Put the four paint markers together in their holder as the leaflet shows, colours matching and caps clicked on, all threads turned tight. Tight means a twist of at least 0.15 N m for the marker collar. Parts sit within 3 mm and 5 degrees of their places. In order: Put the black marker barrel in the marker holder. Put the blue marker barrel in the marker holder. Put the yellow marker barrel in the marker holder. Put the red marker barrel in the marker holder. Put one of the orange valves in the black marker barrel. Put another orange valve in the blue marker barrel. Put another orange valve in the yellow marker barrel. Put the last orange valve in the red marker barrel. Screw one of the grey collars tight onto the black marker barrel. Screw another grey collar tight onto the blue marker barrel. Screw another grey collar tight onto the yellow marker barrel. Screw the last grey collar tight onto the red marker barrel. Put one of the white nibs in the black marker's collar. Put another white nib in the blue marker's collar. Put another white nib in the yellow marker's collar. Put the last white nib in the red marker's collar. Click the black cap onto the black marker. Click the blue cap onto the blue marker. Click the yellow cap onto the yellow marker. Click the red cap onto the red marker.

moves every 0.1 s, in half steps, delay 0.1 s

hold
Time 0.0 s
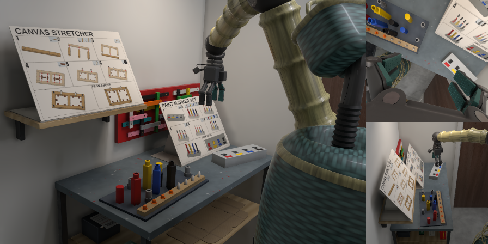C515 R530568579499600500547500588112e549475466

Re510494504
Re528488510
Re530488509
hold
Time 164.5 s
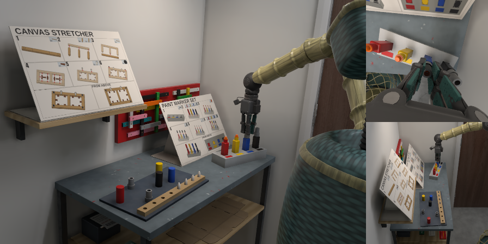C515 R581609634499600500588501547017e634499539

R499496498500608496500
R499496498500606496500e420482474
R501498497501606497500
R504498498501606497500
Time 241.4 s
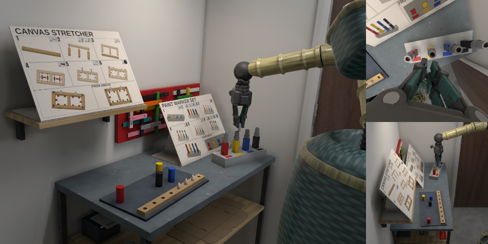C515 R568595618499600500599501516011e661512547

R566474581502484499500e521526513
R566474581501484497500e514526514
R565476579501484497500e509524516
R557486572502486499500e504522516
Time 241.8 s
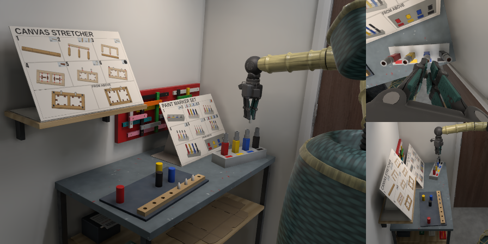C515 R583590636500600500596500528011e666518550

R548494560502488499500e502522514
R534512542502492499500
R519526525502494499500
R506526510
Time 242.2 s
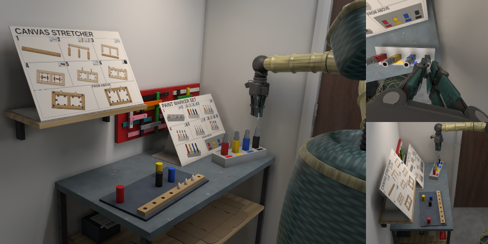C515 R593591648500600500593500536011e668523553

R500518500
R498510496
hold
hold
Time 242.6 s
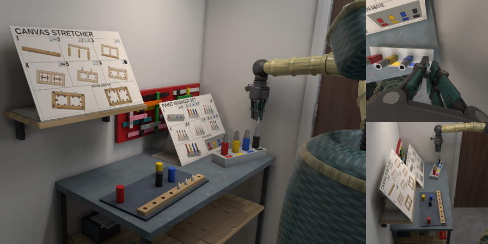C515 R594595648500600500593500537011e668525554

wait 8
R499506498
R500514496
R501522497
R502524499
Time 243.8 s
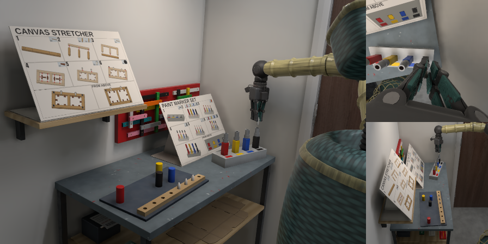C515 R594597648500600500593500537011e668526554

R499522498
R499514498
R499504498
hold
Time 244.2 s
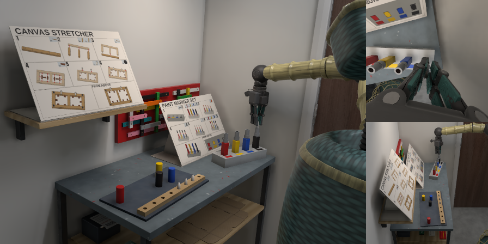C515 R594601648500600500593500537011e668526555

hold
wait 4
R498502496
R498508496
R499510498
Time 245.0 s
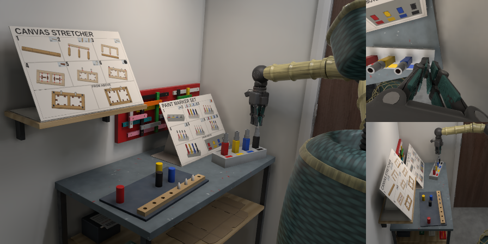C515 R594602648500600500593500537011e669527555

R500508500
R500506500
R499502498500500500513e504508505
hold
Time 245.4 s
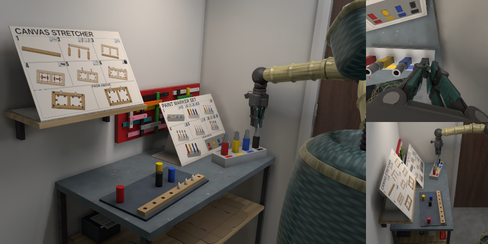C515 R594604648500600500593500537011e669528556

hold
hold
R499496498
R499482498
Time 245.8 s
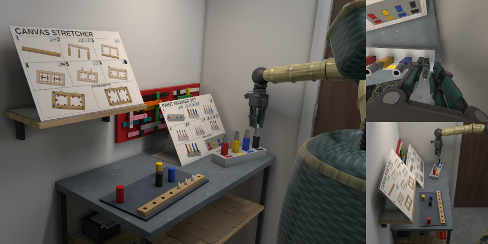C515 R594604648500600500593500537024e669528556

R497466497
R488448487
R478440472500498500500
R457454446e497472482
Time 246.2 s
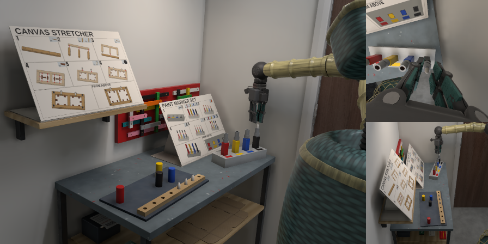C515 R592594645500600500593500537024e668524553

R437474426e495472483
R428494415e489472483
R427504411500498500500e486474486
R428514413e483478490
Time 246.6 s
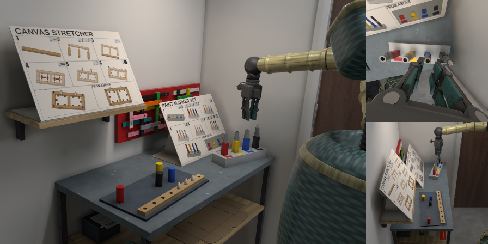C515 R577592628500600501593499538024e666517549

R428522415e477478492
R428528415498498501500e473480492
R428528413e467482494
R428528415e464482495
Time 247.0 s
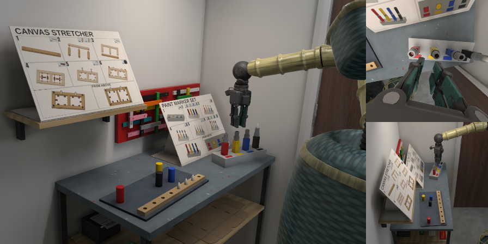C515 R561597610501600501592499539024e660513548

R428528415e459482495
R430530414498498501500e455482495
R428530415e449482493
R428528415e445482492
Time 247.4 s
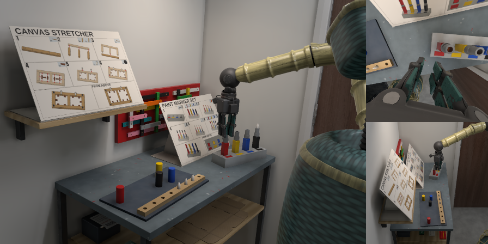C515 R546603592501600500592499540024e650508546

R428528415e443484493
R428528415499498503500e439484493
R429530417e435486490
R429528417500498500500e431488489
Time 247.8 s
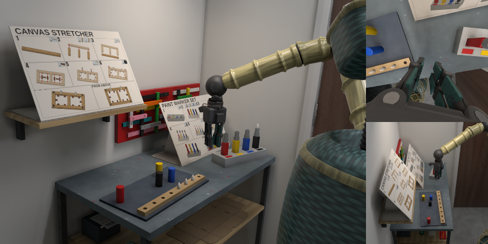C515 R530610574500600500591500541024e636504544

R431530416500498500500e428490488
R433534421e428492488
R441540429e431498489
R457544448e444506495
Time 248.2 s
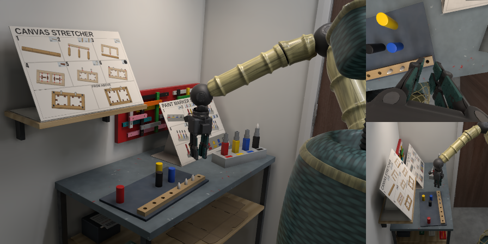C515 R516617557501600501591499541024e620502541

R475544469
R488536487
R497524497
R499512498
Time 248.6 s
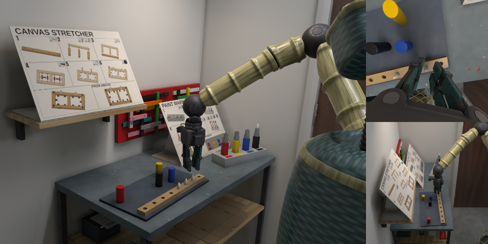C515 R512625553500600500591500541024e613504541

hold
R500500500500498500500
hold
hold
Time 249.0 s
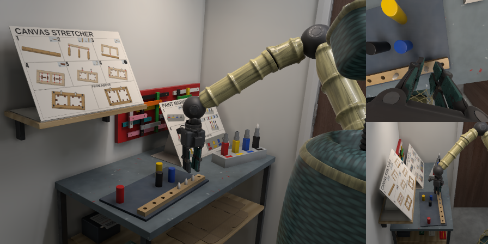C515 R512626553500600500591500542024e613504542

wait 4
R500500500
R501502502
hold
R500500500
hold
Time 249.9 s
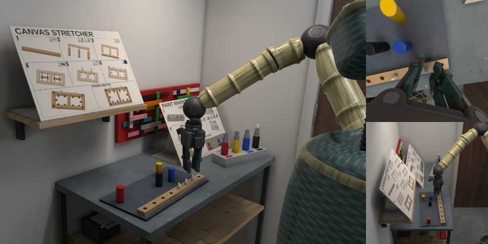C515 R512626554500600500591500542024e613504542

R499500498
R502510499
R503522501
R503532501
R500534500e490514513
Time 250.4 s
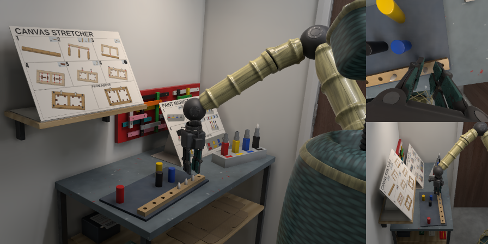C515 R513628554500600500591500542024e612505542

R500524500
R500516500
hold
hold
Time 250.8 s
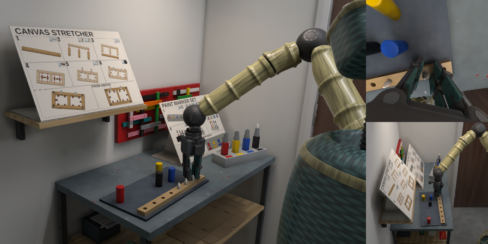C515 R513634554500600500591500542024e610507544

R500498500500500500476
hold
hold
hold
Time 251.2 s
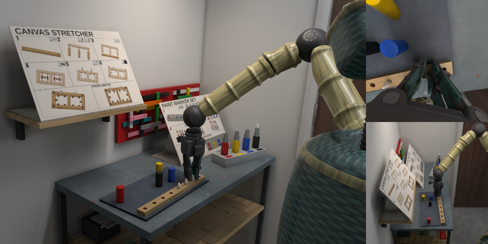C515 R513634554500600500591500542011e610507544

hold
hold
R500484500
R500466500
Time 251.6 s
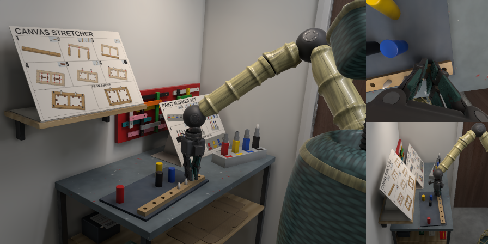C515 R513634554500600500591500542011e610507544

R504446505
R513436516e542486496
R532434541500498500500e562494505
R550442564e574500511
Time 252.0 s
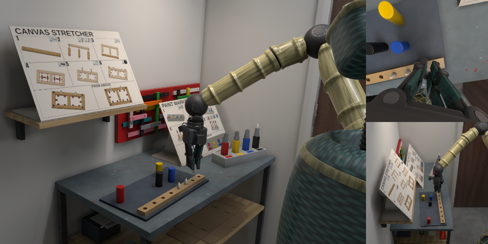C515 R515622556500600500591500542011e616504542

R560452579500496500500e577506514
R562460583e573512514
R564464584499496498500e568514513
R565466586e564516513
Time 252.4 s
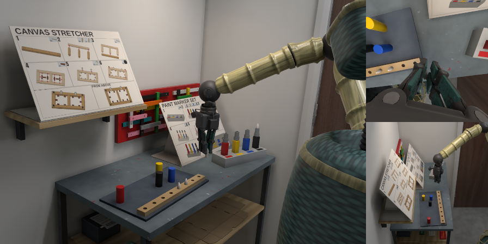C515 R530611576500600500589501545011e637506546

R563466586502496499500e561516512
R563466586e558516509
R565466586502498499500e552516507
R565466586501496497500e548518506
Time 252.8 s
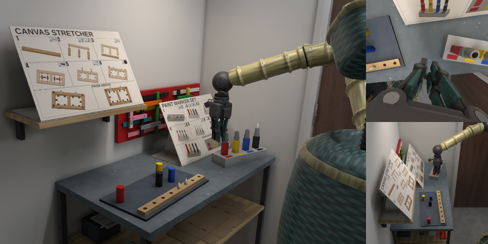C515 R545603594499600500588501547011e650510548

R565464586e542520509
R563464586502498499500
R563466585500496500500
R563466585e527520508
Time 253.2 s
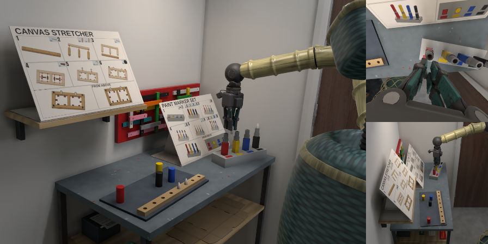C515 R559596613499600499587501549011e659514549

R564466584501496497500e523520510
R564468584e516518508
R557476576502498499500e510516509
R549488566502498499500e506516510
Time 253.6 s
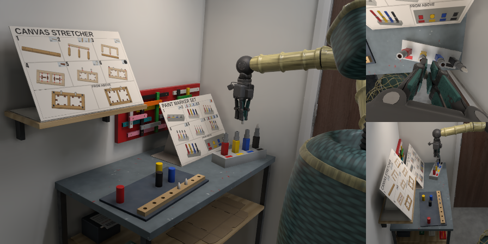C515 R574589630500600499586501551011e663519552

R534506547502498499500e503516512
R520522528e502516510
R507526512
R501520502
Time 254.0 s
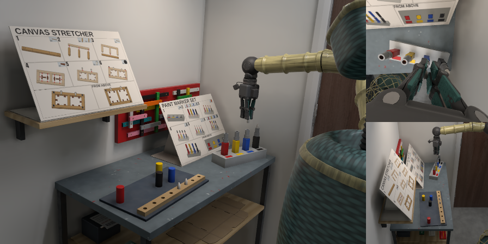C515 R579593638500600500585500552011e664522554

R498510496
hold
R499500498
hold
hold
